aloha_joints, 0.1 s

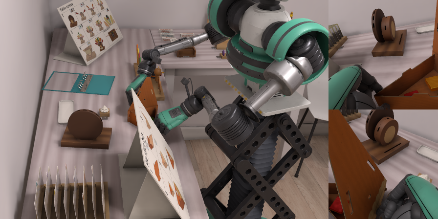R joints -29 48 11 117 70 -50 9, 342 -277 44, -15 47 -87, 99 9 -12, 0, tips 21 44 80, 17 48 125, 6 44 75, -10 40 66, -23 39 60. L joints 57 12 -109 107 -2 -83 130, 323 -129 29, 18 -38 -91, -98 -16 -12, 0, tips 13 -41 122, 15 -63 126, 7 -45 63, -10 -43 56, -22 -42 51. Torso joints 327. Base. Camera 902 1259 978, -34 -80 -50, -93 36 5
[0.988, 0.204, -1.906, 1.875, -0.040, -1.457, 2.275, 0.00, 0.013, -0.041, 0.122, 0.015, -0.063, 0.126, 0.007, -0.045, 0.063, -0.010, -0.043, 0.056, -0.022, -0.042, 0.051, -0.513, 0.839, 0.194, 2.040, 1.228, -0.880, 0.160, 0.00, 0.021, 0.044, 0.080, 0.017, 0.048, 0.125, 0.006, 0.044, 0.075, -0.010, 0.040, 0.066, -0.023, 0.039, 0.060, 0.327, 0.000, 0.000, 0.000]

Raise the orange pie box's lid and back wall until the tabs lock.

[0.984, 0.191, -1.906, 1.854, -0.041, -1.436, 2.276, 0.00, 0.019, -0.057, 0.116, 0.019, -0.040, 0.117, 0.007, -0.045, 0.063, -0.010, -0.043, 0.056, -0.022, -0.042, 0.051, -0.507, 0.837, 0.182, 2.033, 1.247, -0.881, 0.148, 0.00, 0.021, 0.044, 0.080, 0.017, 0.047, 0.125, 0.006, 0.043, 0.075, -0.010, 0.040, 0.066, -0.023, 0.039, 0.060, 0.327, 0.000, 0.000, 0.000]
